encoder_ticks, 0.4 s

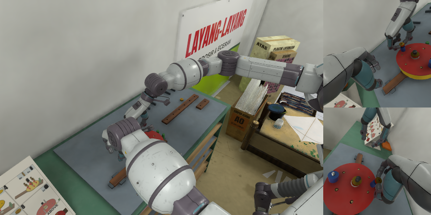R joints 111 13 -89 71 83 -51 4, 850 186 953, -1 1 -100, 57 82 0, 7, tips 19 38 133, 30 75 134, 8 56 87. L joints 107 61 -78 88 85 -57 0, 833 373 1002, -1 0 -100, -89 45 1, 34, tips 21 -31 153, 34 -85 154, 9 -86 154. Torso joints 442. Base. Camera 499 808 1677, 27 -73 -63, -92 -39 7
3308,2192,1039,2858,2987,1468,2093,7,19,38,133,30,75,134,8,56,87,3264,2740,1159,3053,3017,1402,2051,34,21,-31,153,34,-85,154,9,-86,154,442,0,0,2048

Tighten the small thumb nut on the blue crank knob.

3308,2192,1038,2860,2986,1469,2095,12,24,34,132,27,80,134,8,56,87,3264,2740,1160,3053,3017,1402,2051,34,21,-31,153,34,-85,154,9,-86,154,442,0,0,2048
